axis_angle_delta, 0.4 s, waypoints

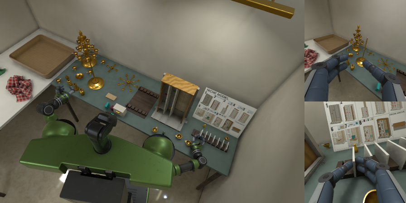R 479 -572 846, 91 -33 -26, -36 -93 -11, 6, tips 0 -12 146, 12 10 147, -12 11 147. L 501 435 1221, 91 25 -35, 26 -97 -1, 34, tips 0 26 145, 12 -25 147, -12 -25 146. Base. Camera -217 -183 2276, 56 2 -83, 14 -99 6

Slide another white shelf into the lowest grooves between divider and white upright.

right position: 0.0 -0.1 0.0; gripper: 0.0; thumb: 0.0 0.7 -0.3; index: 0.0 -0.6 -0.2; middle: 0.0 -0.7 -0.1
left position: 0.0 0.0 0.0; gripper: 3.4; thumb: 0.0 0.0 0.0; index: 0.0 0.0 0.0; middle: 0.0 0.0 0.0
base: 0.0 0.0 0.0
